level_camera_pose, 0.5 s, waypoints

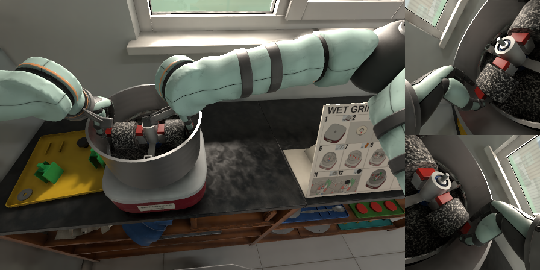R -30 333 331, 15 99 2, -20 1 98, 23, tips 13 15 104, 13 64 106, 5 37 63. L -242 332 314, -15 99 -1, -3 -1 -100, 24, tips 13 -14 104, 13 -65 105, 6 -36 63. Base. Camera 561, 1 75 66, 100 -1 0
R492583333515599502480501598023t500500500i500500500m500500500 L440583328485599499497499400024t500500500i500500500m500500500 B500500500

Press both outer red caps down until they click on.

R492587333515599502479501598024i500499500 L440587329485599499497498400024m500500499 B499500500
